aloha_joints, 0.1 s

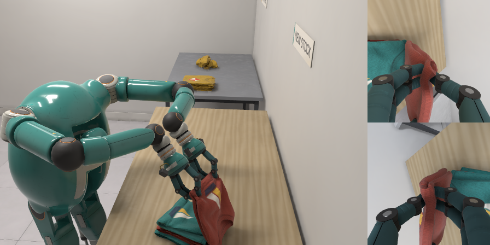R joints 94 41 -78 97 -130 78 79, 602 -52 219, 69 -3 -73, -73 -7 -68, 4, tips 0 -8 145, 12 12 146, -12 13 146. L joints 89 44 -73 99 -133 77 82, 605 72 222, 69 -1 -72, 72 5 69, 4, tips 0 7 144, 12 -14 146, -12 -14 146. Torso joints 485. Base. Camera 1112 -1060 945, -45 81 -39, 87 49 1
[1.562, 0.768, -1.270, 1.731, -2.314, 1.344, 1.426, 0.03, 0.000, 0.007, 0.144, 0.012, -0.014, 0.146, -0.012, -0.014, 0.146, 1.640, 0.708, -1.355, 1.685, -2.276, 1.353, 1.377, 0.03, 0.000, -0.008, 0.145, 0.012, 0.012, 0.146, -0.012, 0.013, 0.146, 0.485, 0.000, 0.000, 0.000]

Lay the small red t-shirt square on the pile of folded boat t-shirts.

[1.560, 0.771, -1.270, 1.738, -2.317, 1.346, 1.429, 0.00, 0.000, -0.012, 0.133, 0.012, 0.002, 0.139, -0.012, 0.003, 0.139, 1.638, 0.710, -1.357, 1.694, -2.285, 1.355, 1.385, 0.00, 0.000, 0.012, 0.133, 0.012, -0.004, 0.139, -0.012, -0.003, 0.139, 0.485, 0.000, 0.000, 0.000]
